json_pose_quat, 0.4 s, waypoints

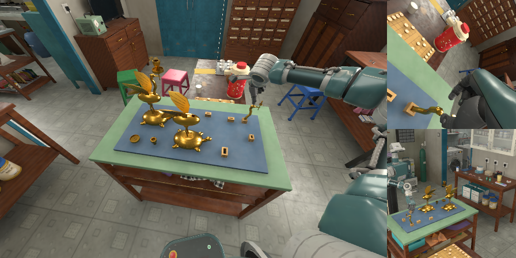R 619 -397 170, -10 -24 -97, 94 -34 -1, 16, tips 15 25 124, 15 69 125, 6 44 74, -10 40 66, -22 39 60. Base. Camera 130 -19 586, 64 -11 -76, -18 -98 0
{"arm": {"position": [0.619, -0.397, 0.170], "rotation": [0.071, 0.810, 0.571, -0.111], "gripper": 0.016, "thumb": [0.015, 0.025, 0.124], "index": [0.015, 0.069, 0.125], "middle": [0.006, 0.044, 0.074], "ring": [-0.010, 0.040, 0.066], "little": [-0.022, 0.039, 0.060]}, "base": [0.000, 0.000, 0.000]}

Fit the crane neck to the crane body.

{"arm": {"position": [0.620, -0.398, 0.168], "rotation": [0.074, 0.810, 0.571, -0.108], "gripper": 0.017, "middle": [0.006, 0.043, 0.074], "little": [-0.021, 0.039, 0.060]}}
